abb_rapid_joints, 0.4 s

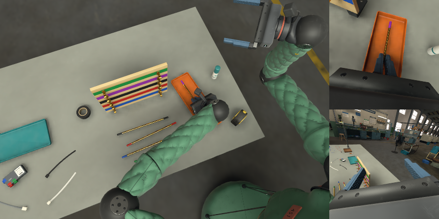R joints 49 40 9 135 -125 90 -3, 641 -378 490, 95 30 -12, 32 -87 38, 110. L joints 93 4 -103 109 -132 73 90, 654 -288 20, 56 -26 -79, -42 -91 0, 7. Torso joints 538. Camera 532 127 1063, 19 -27 -94, -82 -57 -1
T_ROB_R: MoveAbsJ [49.2,40.2,9.4,134.6,-125.4,89.8,-2.5], vmax, fine, tool0;
T_ROB_R: g_MoveTo 110.0;
T_ROB_L: MoveAbsJ [92.8,4.5,-103.2,109.0,-131.7,73.5,90.3], vmax, fine, tool0;
T_ROB_L: g_MoveTo 7.3;
Set_torso [537.5];

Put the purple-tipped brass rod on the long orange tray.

T_ROB_L: MoveAbsJ [92.8,4.5,-103.2,108.9,-131.6,73.5,90.2], vmax, fine, tool0;
T_ROB_L: g_MoveTo 24.3;
